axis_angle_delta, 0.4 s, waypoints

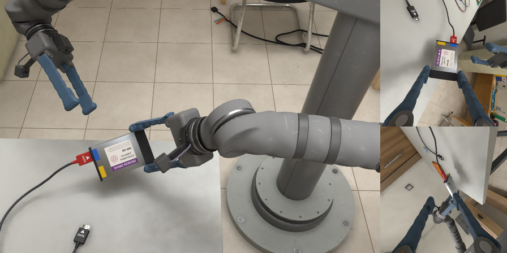R 550 -446 147, 43 85 -30, -58 1 -82, 50. L 545 -288 99, 6 -73 -69, -43 -64 64, 74. Camera 904 21 800, -52 -29 -80, -50 86 1

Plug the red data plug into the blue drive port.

right position: 0.0 0.0 0.0
left position: 1.3 -0.7 -2.4; rotation: 0.54 -0.81 -0.24 29.4; gripper: 6.4
